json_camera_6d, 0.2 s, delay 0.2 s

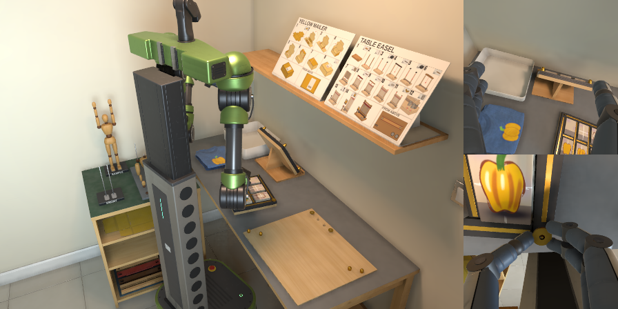R 20 258 1978, 3 86 50, 44 44 -78, 13, tips 0 -16 145, 12 15 147, -12 14 146. L -28 -370 2139, 76 26 59, 52 32 -80, 126, tips 0 75 145, 12 -74 147, -12 -74 147. Base. Camera 1268, -3 -86 -50
{"right": {"position": [0.020, 0.258, 1.978], "rotation": [0.897, -0.247, 0.366, 0.440, 0.437, -0.784], "gripper": 0.013, "thumb": [0.000, -0.016, 0.145], "index": [0.012, 0.015, 0.147], "middle": [-0.012, 0.014, 0.146]}, "left": {"position": [-0.028, -0.370, 2.139], "rotation": [0.396, -0.912, -0.105, 0.515, 0.315, -0.797], "gripper": 0.126, "thumb": [0.000, 0.075, 0.145], "index": [0.012, -0.074, 0.147], "middle": [-0.012, -0.074, 0.147]}, "base": [0.000, 0.000, 0.000]}

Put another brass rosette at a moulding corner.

{"right": {"position": [0.020, 0.258, 1.978], "rotation": [0.897, -0.247, 0.365, 0.440, 0.437, -0.784], "gripper": 0.020, "thumb": [0.000, -0.020, 0.145], "index": [0.012, 0.019, 0.147], "middle": [-0.012, 0.018, 0.146]}, "left": {"position": [-0.027, -0.370, 2.139], "rotation": [0.396, -0.912, -0.106, 0.515, 0.316, -0.797], "gripper": 0.126, "thumb": [0.000, 0.075, 0.145], "index": [0.012, -0.074, 0.147], "middle": [-0.012, -0.074, 0.147]}, "base": [0.000, 0.000, 0.000]}
